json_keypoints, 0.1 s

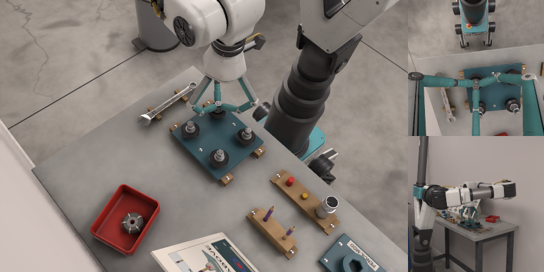R 370 -9 33, 0 0 -100, 55 83 0, 10, tips 0 -12 168, 10 6 168, -10 6 168. Camera 720 312 705, -36 -37 -86, -77 63 6
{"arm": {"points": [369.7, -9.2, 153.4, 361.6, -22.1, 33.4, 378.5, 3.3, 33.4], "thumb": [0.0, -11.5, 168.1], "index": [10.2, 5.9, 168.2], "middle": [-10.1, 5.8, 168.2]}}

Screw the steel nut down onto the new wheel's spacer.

{"arm": {"points": [370.1, -9.7, 152.4, 364.6, -18.1, 32.5, 375.7, -1.4, 32.4], "thumb": [0.0, -6.5, 165.1], "index": [5.2, 2.9, 164.2], "middle": [-5.1, 2.8, 164.2]}}
